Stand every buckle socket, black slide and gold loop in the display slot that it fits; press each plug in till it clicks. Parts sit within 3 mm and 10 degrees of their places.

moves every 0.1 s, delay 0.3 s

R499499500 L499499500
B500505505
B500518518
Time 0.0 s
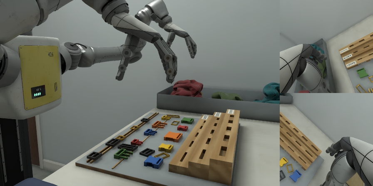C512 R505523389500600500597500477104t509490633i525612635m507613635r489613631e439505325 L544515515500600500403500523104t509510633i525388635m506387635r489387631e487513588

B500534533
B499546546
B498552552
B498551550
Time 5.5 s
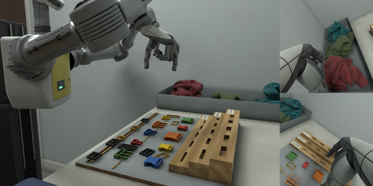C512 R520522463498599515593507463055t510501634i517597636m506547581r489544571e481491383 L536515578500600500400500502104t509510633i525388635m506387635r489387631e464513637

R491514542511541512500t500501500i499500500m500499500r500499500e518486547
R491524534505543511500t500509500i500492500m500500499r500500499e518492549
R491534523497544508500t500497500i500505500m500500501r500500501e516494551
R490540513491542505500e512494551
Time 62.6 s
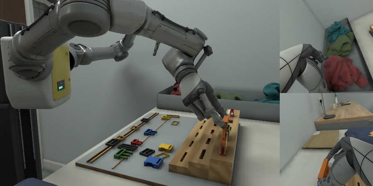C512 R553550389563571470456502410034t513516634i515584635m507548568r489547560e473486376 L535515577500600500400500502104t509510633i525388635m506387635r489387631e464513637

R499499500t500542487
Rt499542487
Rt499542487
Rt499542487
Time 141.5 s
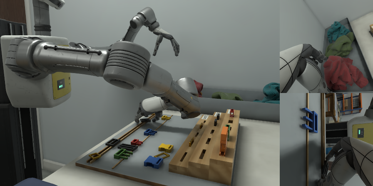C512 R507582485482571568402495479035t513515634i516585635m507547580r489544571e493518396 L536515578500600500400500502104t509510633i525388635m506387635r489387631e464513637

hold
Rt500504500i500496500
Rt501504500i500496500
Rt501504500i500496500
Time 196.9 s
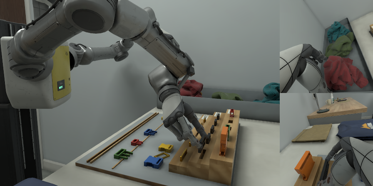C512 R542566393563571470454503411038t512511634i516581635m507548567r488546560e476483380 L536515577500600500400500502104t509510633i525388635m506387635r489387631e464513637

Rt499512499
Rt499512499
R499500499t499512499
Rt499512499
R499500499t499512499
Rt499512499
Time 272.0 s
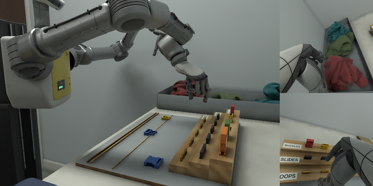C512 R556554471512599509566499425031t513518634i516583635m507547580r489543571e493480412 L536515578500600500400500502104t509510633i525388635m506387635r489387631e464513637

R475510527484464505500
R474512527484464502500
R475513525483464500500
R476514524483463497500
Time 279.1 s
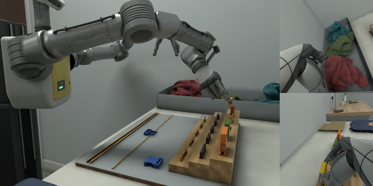C512 R579551448563574475462502408016t515527633i518570635m507549567r489547560e500488428 L536515578500600500400500502104t509510633i525388635m506387635r489387631e464513637

R499499500500500500500t503520495i502480493m500501499
Rt502517496i499482494
hold
Ri500483494m500500501r500500501
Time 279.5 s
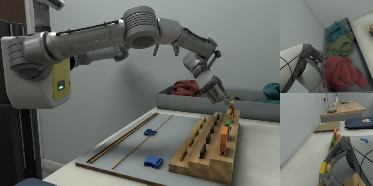C512 R579554448563571470455501411016t515527634i520570635m507549567r489547560e501492432 L535515577500600500400500502104t509510633i525388635m506387635r489387631e464513637

hold
R498499498
hold
hold
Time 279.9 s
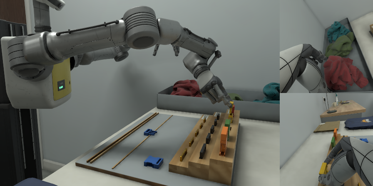C512 R579554448563571469455501411018t514525634i516570635m507549566r489547559e501492432 L536515578500600500400500502104t509510633i525388635m506387635r489387631e464513637

hold
R500501498501500500500
R500503498
R500505498501499500500
R499506499
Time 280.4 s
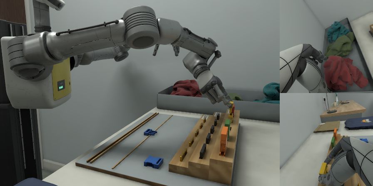C512 R579554448563571469455501411018t514525634i516570635m507549567r489547560e501492432 L536515578500600500400500502104t509510633i525388635m506387635r489387631e464513637

R499507499
R498507499
R498504499
Rt503523494i503480494m500499501
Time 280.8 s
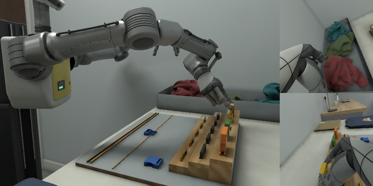C512 R579556447563572471456502410018t514525634i516570635m507549567r489547560e501493431 L536515578500600500400500502104t509510633i525388635m506387635r489387631e464513637

Rt504528492i504476492
Rt504531489i505472489
R500502498t505537486i506467485
R500505498t505540484i507463482
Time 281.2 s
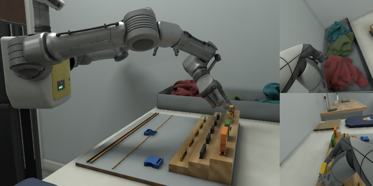C512 R579558447563572471456502410018t514526634i516570635m507549567r489547560e501494431 L535515578500600500400500502104t509510633i525388635m506387635r489387631e464513637

R500509498t505539484
R501513498t505539484
R502513498t505539484
R501513498t505538484
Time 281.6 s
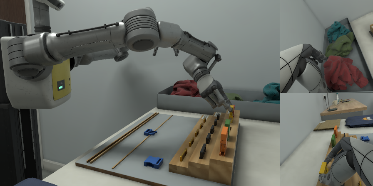C512 R579558447563572471456502410016t515527634i518570635m507548568r489547560e501494431 L535515578500600500400500502104t509510633i525388635m506387635r489387631e464513637

R501513497t504538484
R502513497t504538484
Rt504538485
Rt504538485
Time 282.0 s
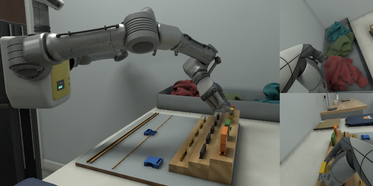C512 R579560447564571471456503410016t515527633i518570635m507548568r489547560e502496432 L535515578500600500400500502104t509510633i525388635m506387635r489387631e464513637

Rt504538485
R501509498t504538485
Rt504538485
R501508498t503530490i504470488
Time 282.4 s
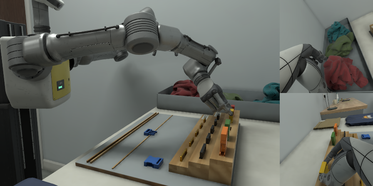C512 R580561447564571471456503410016t515527633i518570635m507548568r489547560e502497432 L535515578500600500400500502104t509510633i525388635m506387635r489387631e464513637

R500503498t501510498i501489497
R498499499t500499500i501500500
R498498500i502501500
Ri501501500
R497498500t500500499
R496497500t500498500i500502500
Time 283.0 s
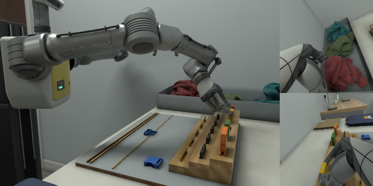C512 R580561447563572471456502410018t515526633i517571635m507548568r489547560e502496431 L536515578500600500400500502104t509510633i525388635m506387635r489387631e464513637

R493492501t499494500i499507500m500499503r500498503
R489487502t499491501i499512500m500499507r500497507
R485478497t499491500i499512500m500498508r500497507
R482473491503502498500t499495500i499507500m500500507r500499507
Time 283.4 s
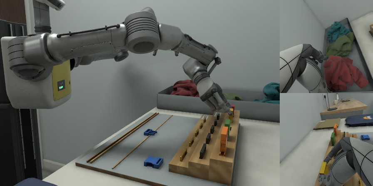C512 R579560447563572471456502410021t514524633i518573635m507548568r489547560e502495431 L536515578500600500400500502104t509510633i525388635m506387635r489387631e464513637

R480478486514511491500m500500505
R478487484525519484500r500500503
R477495482531523481500t500500501m500500502
R475498481534523481500
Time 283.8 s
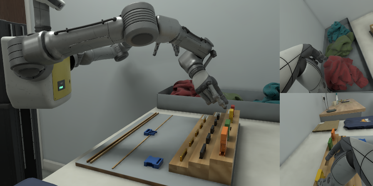C512 R574552447564571472455504411035t513515633i517586635m507546576r489544568e499489426 L536515578500600500400500502104t509510633i525388635m506387635r489387631e464513637

R472501480535523482500r500500501
R469502478535522483500e467509437
R468504477536521484500e460511437
R466506476536521486500
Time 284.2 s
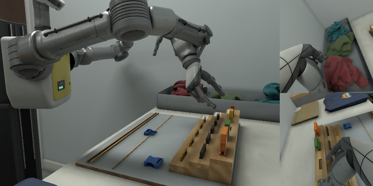C512 R565549440574564479439550438036t513515634i516587635m507547580r489544571e493487405 L536515578500600500400500502104t509510633i525388635m506387635r489387631e464513637

R465508475536520488500
R464509474536520489500
R463511473536519491500
R462513473536519492500
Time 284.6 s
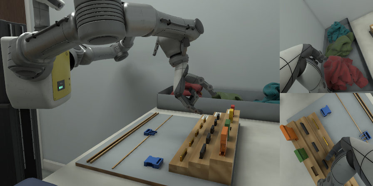C512 R552550431582555485444582492036t513515634i516587635m507547580r489544571e477491378 L535515578500600500400500502104t509510633i525388635m506387635r489387631e464513637

R461514473535520494500
R461515474534521496500
R462517474534521498500
R465518476532522499500
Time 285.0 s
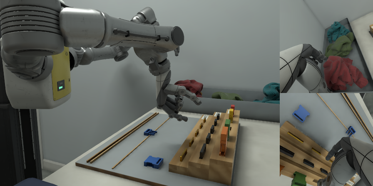C512 R537554420586550488461578549036t513515634i516587635m507547580r489544571e449497356 L535515577500600500400500502104t509510633i525388635m506387635r489387631e464513637

R472515479526520500500
R479513485520517501500
R483512489517515502500
R486510490514514502500
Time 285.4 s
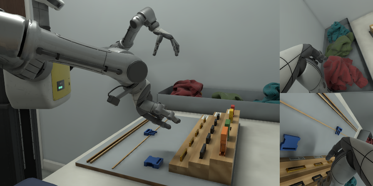C512 R522561410583554487485545588036t513515634i516587635m507547580r489544571e421495347 L535515577500600500400500502104t509510633i525388635m506387635r489387631e464513637

R490507493509510501500
R494504496505506500500
R496503498503504500500
R497503498503504500500
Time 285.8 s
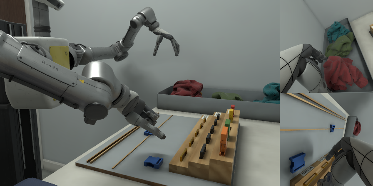C512 R514566404577561483506521598036t513515634i516587635m507547580r489544571e410492347 L536515577500600500400500502104t509510633i525388635m506387635r489387631e464513637

R497503498503504500500e499503498
R496502498503504500500
R495502498503504500500
R496501498504504499500e498504498
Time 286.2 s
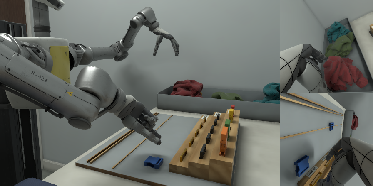C512 R513568402575563480513515598036t513515634i516587635m507547580r489544571e409491347 L536515577500600500400500502104t509510633i525388635m506387635r489387631e464513637

R496501498504504500500e497506498
R495502497504503500500e492511497
R495502497504503500500e492511497
R494503496504505500500
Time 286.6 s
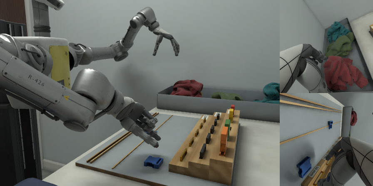C512 R512569402573565478520511597036t513515634i516587635m507547580r489544571e408492347 L535515577500600500400500502104t509510633i525388635m506387635r489387631e464513637

R495501497504505500500
R496500498503504500500
R496501497503504500500
R496502498503505500500
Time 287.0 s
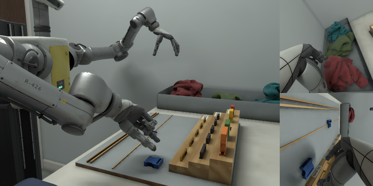C512 R510571401571566477525506597036t513515634i516587635m507547580r489544571e406495346 L535515577500600500400500502104t509510633i525388635m506387635r489387631e464513637

R494507498505509501500
R494510498507512501500
R496508498506509501500
hold
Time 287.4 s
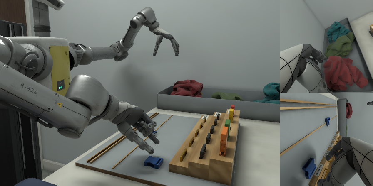C512 R510572400569568476531502595036t513515634i516587635m507547580r489544571e404496346 L536515577500600500400500502104t509510633i525388635m506387635r489387631e464513637

hold
hold
hold
hold
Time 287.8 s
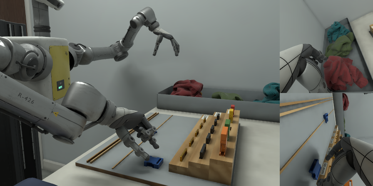C512 R508575399565571473542495591036t513515634i516587635m507547580r489544571e404499345 L536515577500600500400500502104t509510633i525388635m506387635r489387631e464513637

R498499500
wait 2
R498507500500501499500
R498515500
R498515500
R498511500
R498506500
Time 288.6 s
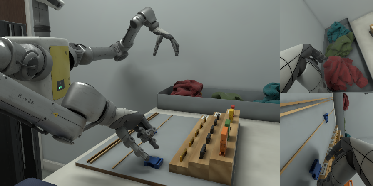C512 R508577399565571473543496590036t513515634i516587635m507547580r489544571e404500345 L536515577500600500400500502104t509510633i525388635m506387635r489387631e464513637

hold
hold
Rt500499500i500498500
Rt500502500i500495500
